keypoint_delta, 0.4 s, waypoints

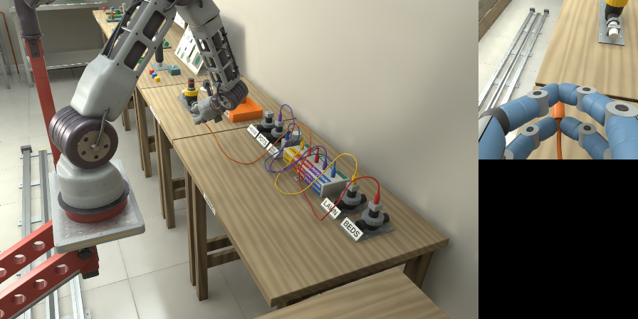R -126 621 1338, -46 60 65, 81 -1 58, 0, tips 18 -3 145, 18 5 145, -18 9 146, -18 -8 146. Base. Camera 1602, 1 51 86, 100 -2 0

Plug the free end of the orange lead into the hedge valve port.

R534417572520561421513561428t500533474i500454460m500452459r500547460 B500500500
